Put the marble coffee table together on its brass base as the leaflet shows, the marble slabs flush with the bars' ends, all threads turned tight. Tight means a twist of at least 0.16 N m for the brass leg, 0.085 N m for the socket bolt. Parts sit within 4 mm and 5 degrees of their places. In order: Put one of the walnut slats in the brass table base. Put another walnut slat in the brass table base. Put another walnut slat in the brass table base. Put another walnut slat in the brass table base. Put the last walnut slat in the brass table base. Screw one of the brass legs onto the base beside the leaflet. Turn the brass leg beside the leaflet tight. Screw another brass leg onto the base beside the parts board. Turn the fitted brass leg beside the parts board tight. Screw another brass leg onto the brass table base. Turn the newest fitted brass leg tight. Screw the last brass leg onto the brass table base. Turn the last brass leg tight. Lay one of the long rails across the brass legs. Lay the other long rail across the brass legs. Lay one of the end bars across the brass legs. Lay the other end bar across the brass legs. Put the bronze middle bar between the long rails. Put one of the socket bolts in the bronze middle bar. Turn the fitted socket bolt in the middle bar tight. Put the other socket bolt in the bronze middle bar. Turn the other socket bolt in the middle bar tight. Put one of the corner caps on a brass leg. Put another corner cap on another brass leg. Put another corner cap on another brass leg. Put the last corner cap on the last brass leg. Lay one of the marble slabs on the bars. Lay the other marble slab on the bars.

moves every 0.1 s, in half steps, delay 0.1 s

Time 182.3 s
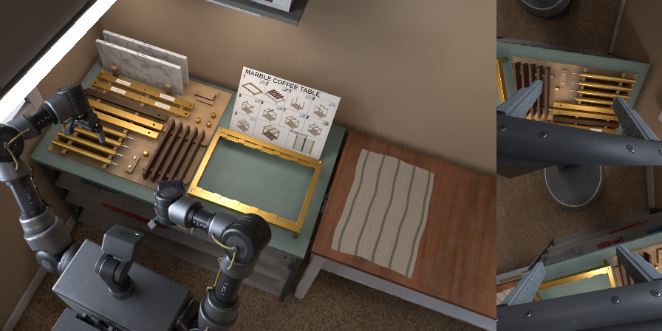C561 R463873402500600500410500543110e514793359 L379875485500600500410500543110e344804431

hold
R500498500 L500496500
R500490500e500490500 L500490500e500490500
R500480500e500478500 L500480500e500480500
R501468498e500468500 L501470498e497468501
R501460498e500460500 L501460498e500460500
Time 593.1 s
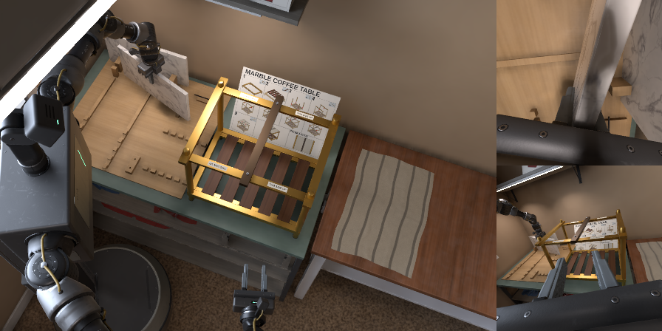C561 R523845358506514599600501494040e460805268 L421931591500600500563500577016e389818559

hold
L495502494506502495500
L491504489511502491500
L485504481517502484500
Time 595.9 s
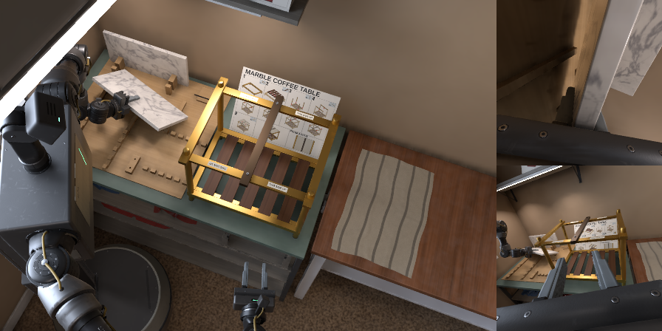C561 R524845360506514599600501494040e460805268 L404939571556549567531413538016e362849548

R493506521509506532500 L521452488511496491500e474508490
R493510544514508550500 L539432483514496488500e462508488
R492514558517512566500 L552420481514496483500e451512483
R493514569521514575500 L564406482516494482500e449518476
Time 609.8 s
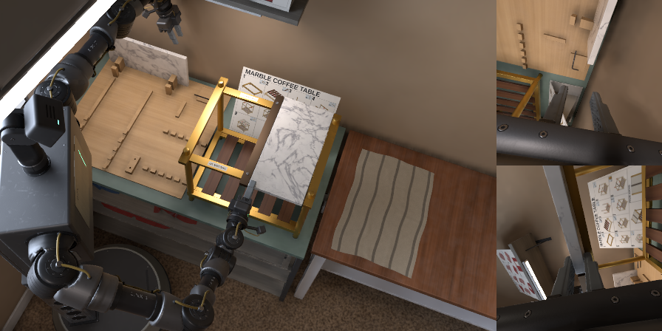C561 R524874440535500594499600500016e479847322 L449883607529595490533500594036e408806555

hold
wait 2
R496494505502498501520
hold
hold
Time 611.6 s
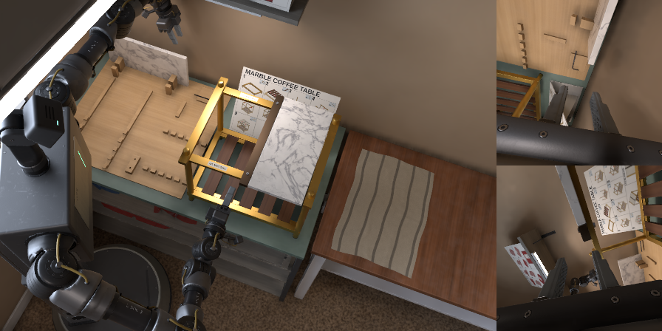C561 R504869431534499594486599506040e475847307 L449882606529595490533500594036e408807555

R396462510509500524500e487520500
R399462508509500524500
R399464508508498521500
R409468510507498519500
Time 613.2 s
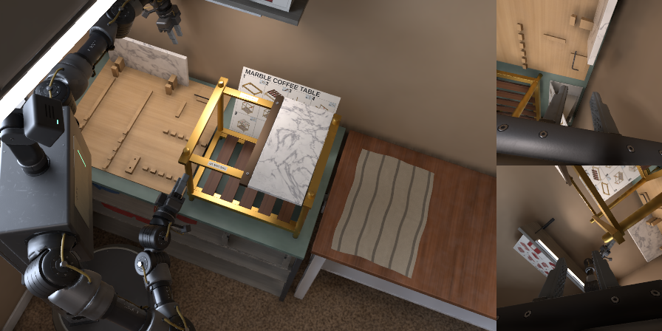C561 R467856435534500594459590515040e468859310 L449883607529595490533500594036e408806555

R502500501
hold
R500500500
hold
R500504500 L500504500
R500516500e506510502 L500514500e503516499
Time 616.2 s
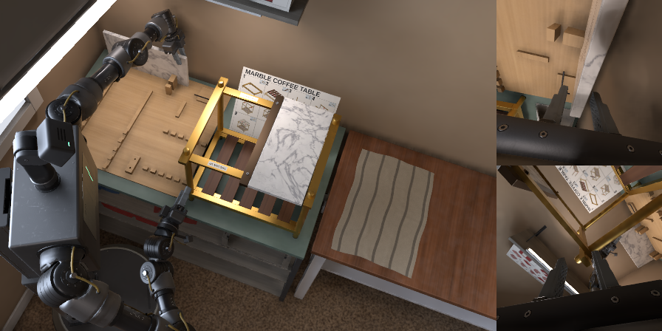C561 R468880435534500594459590515040e468882311 L450925613527596489536501593036e412847551

L502532501
hold
L499502502
L499500502501500498464
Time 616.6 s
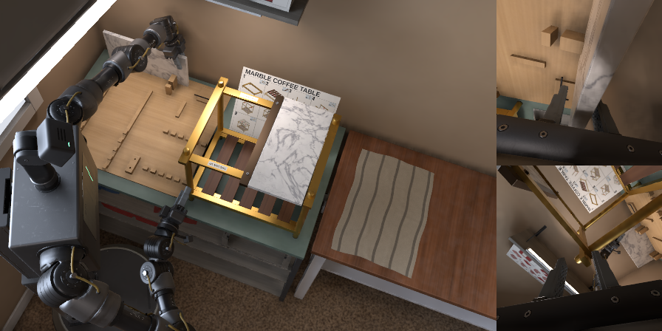C561 R468880435534500594459590515040e468882311 L450929613527596489535500594036e411851551

hold
L500500500500500500500e497492503
Le497490503
hold
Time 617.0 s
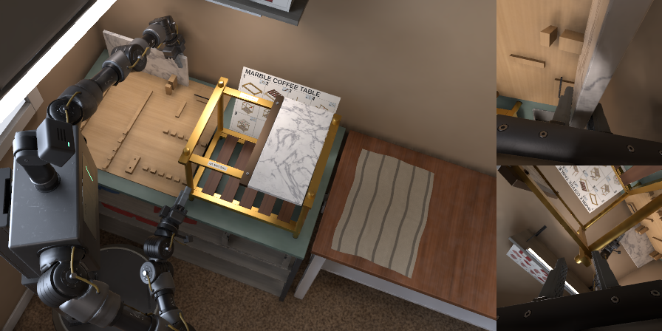C561 R468880435534500594459590515040e468882311 L450929613528596489535500594016e411850551

hold
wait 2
L496484501499500496500
L493466502496500492500
L496444501494500486500
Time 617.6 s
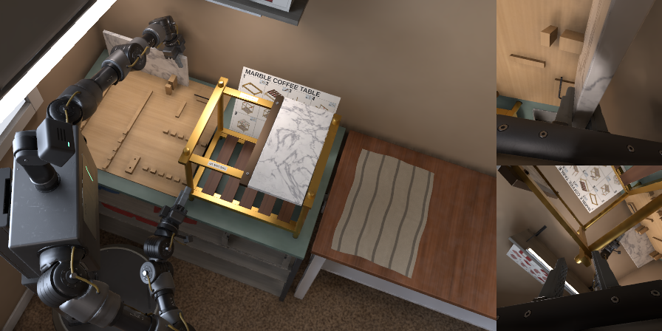C561 R468880435534500594459590515040e468882311 L450929613528596490535500594016e410849552

L503426497493502481500
L516404490493502477500
L530396484493500475500
L539400483493500475500
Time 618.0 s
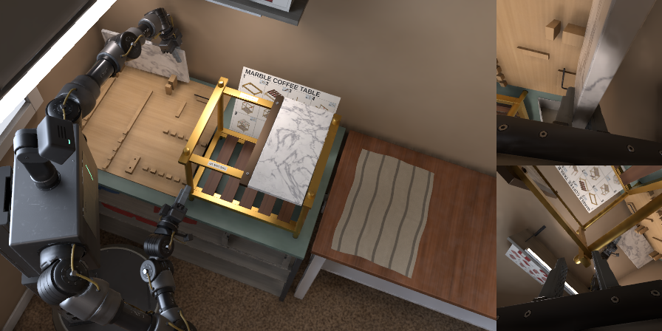C561 R468879436534500594460590515040e469882311 L450917614539591484535501594016e404837556

L542408479493502477500
L534416483494502479500
L526428485495500484500
L514450490
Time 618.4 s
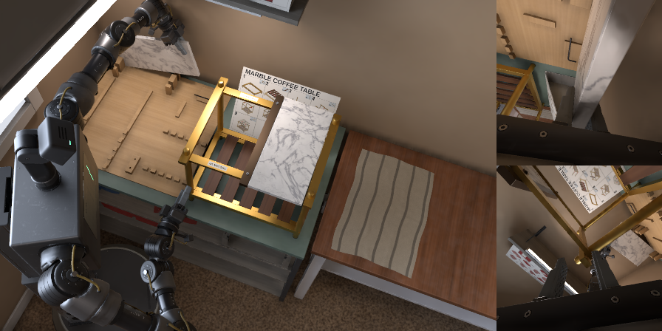C561 R468880436534500594459590515040e468882311 L457904611551584480535501594016e402831557

L505470491501502496500
L500482494502502501500e497490501
hold
hold
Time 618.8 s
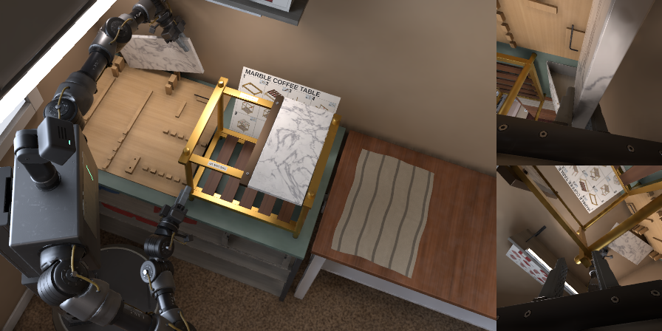C561 R468880436534500594459590515040e468882311 L459900611555581479535501594016e400829558

hold
L491484476502508501500
L482484457502516501500
L470482434500524500500
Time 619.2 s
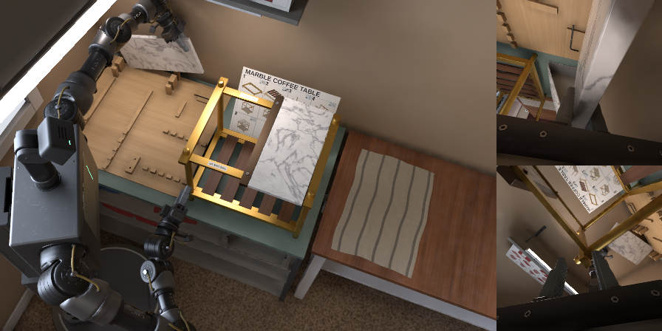C561 R468880436534500594459590515040e468882311 L458900609554581477538501593016e396827559

L462482421501530498500e440480511
L458482412501532498500e436490510
L456482411499534497500e439498508
L454482411498536499500e444498506
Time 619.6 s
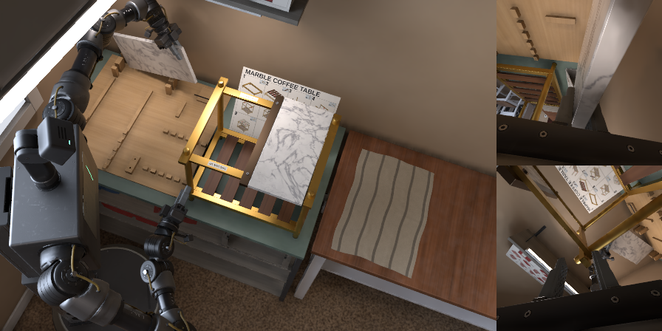C561 R468880436534500594459590515040e468882311 L452900597550581469552500585015e386825561

L451484414498534499500e441500501
L450482418496532499500
L447488421498532499500
L459502422503526503500
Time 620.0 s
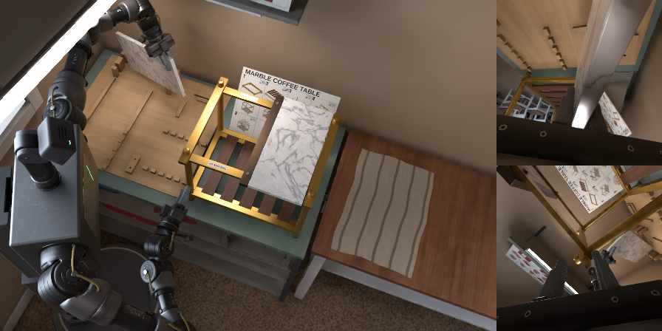C561 R468880436534500594459590515040e468882311 L441900579539581457573501568016e372826561

L475522425508520507500
L497540436512512510500
L514550448513506512500
L522550457513502512500
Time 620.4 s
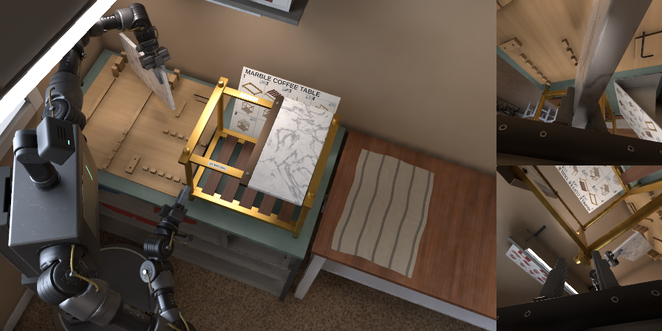C561 R468880436534500594460590515040e468882311 L437907568530586459581500559016e367828561

L523546461514500510500
L516534469510500507500
L512524476506500506500
L510516480506500506500
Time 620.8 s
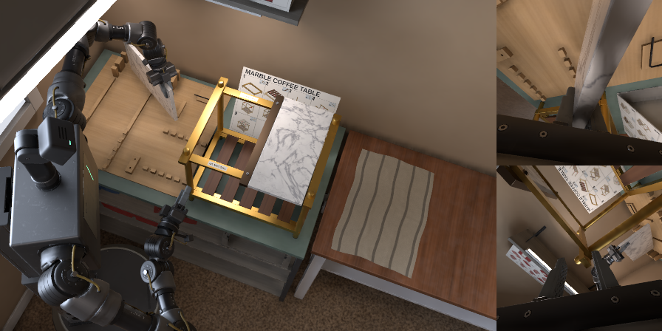C561 R468880436534500594459590515040e468882311 L441920561522593470581500558016e374828561

L508514480506500506500
L508512480508500507500
L508514480508500507500
L510514480508500507500
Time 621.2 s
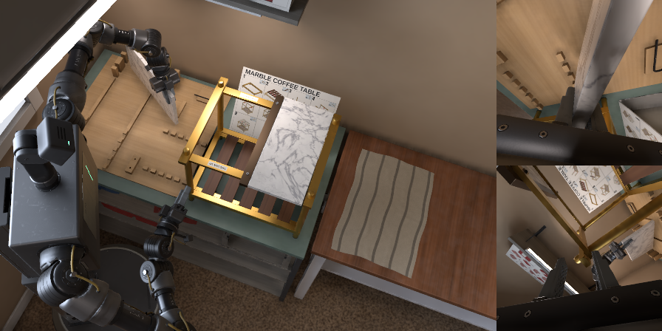C561 R468880436534500594460590515040e468882311 L443925558518595476581500558016e378828561

L510522482506500506514
L507516485e517510499
Le502510501
hold
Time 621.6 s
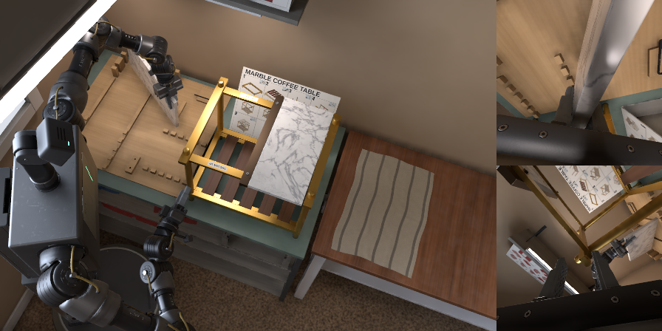C561 R468880435534500594460590515040e468882311 L445928556514597480581500558025e383828561

L492504506499500502500
L480504523503500505500
L469504541508500507500
L451506562512498508500
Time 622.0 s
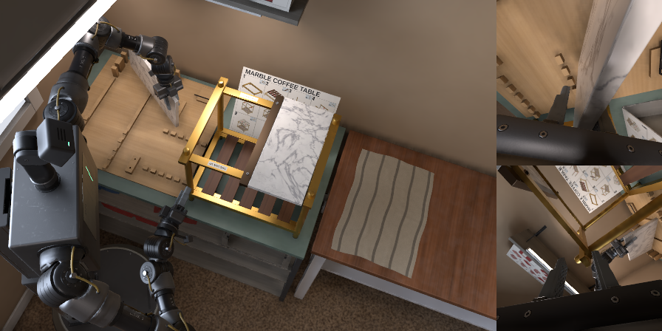C561 R468880435534500594459590515040e468882311 L444929557513597480581501558030e383829561

L443506577516500509500
L436508585517500512500
L435508587517500512500
L436508585517500514500
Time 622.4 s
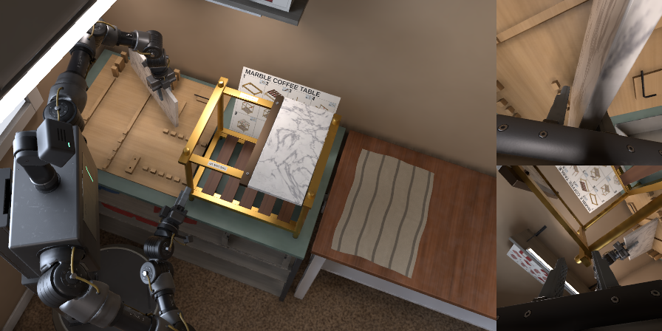C561 R468880435534500594459590515040e468882311 L434930571507599490581500558030e379829561

L439506584517500512500
L446504571515500511500
L458504556512498508500
L475502532
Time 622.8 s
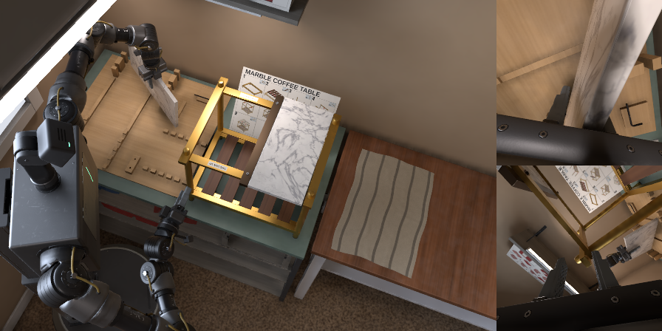C561 R468880435534500594459590515040e468882311 L422932588499600501581500558030e377830561

L490500512502500501470
hold
hold
hold
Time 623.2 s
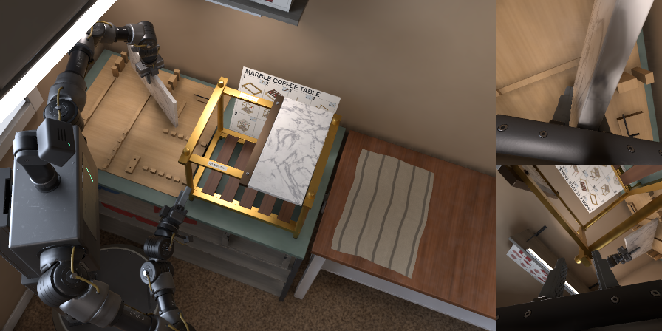C561 R468880435534500594459590515040e468882311 L419932592497600504581500558016e377830561

hold
hold
R498498499 L499502497
R498492499e499492497 Le504496499
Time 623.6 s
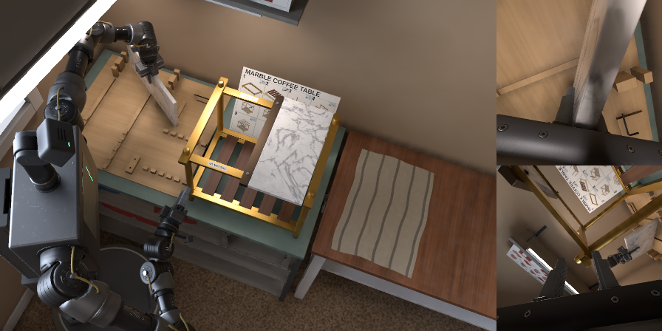C561 R468880435534500594460590515040e468882311 L419932592497600504582500558016e376830561

R500486500e499486496
R500478500e501476498 Le513484500
R500474500e500472500 Le517480499
R500464500e500466500 Le520476498
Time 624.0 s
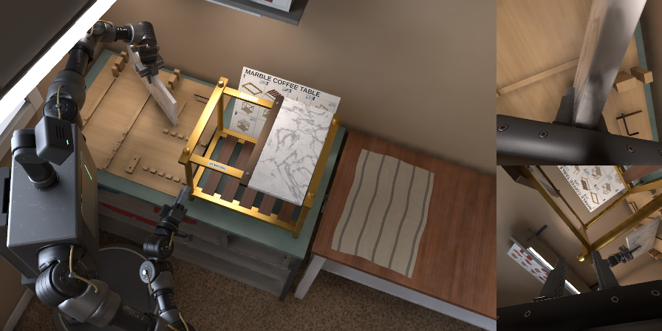C561 R468876435534499594459590515040e468879311 L419932592498600504582499558016e377829561

R500462500e500462500 Le521474498
R500460500e500458500 Le524474497
R499456502e500456500 Le526474496
R499456502e500456500 Le526476496
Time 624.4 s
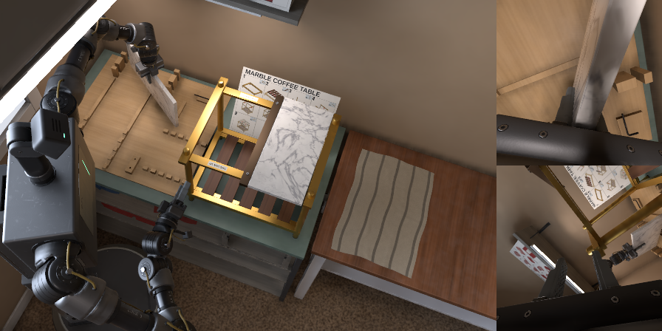C561 R468867435534499594460590515040e468869311 L419932592498600504581499558016e382822561

R499458502e500458500 L499502497e526478496
R499460502e500460500 Le525482495
R499466502e500464500 Le521484494
R500468500e500468500 L499502497499500502500e518488495
